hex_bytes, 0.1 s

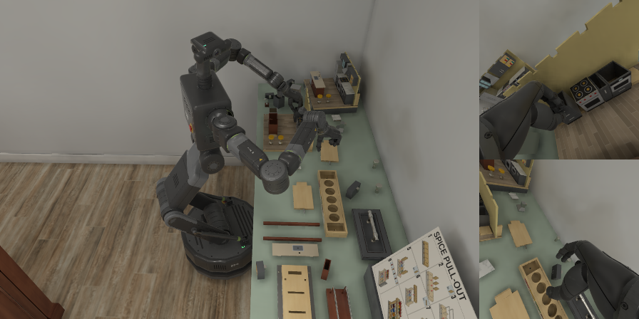R 344 1054 1167, 0 100 0, 88 0 47, 63, tips 15 8 125, 24 85 125, 6 86 125, -10 40 66, -21 39 59. L 276 1218 1659, 8 100 -1, -100 8 4, 0, tips 15 -39 124, 23 -52 126, 6 -52 125, -10 -43 56, -22 -42 51. Base. Camera 2124, -2 69 72, 100 3 0

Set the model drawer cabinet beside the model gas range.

8057FE7FD80080080058C800800800800800800800800800800800800800800800800800800800800800FFF800800800800800800800800800800800800800800800800800800
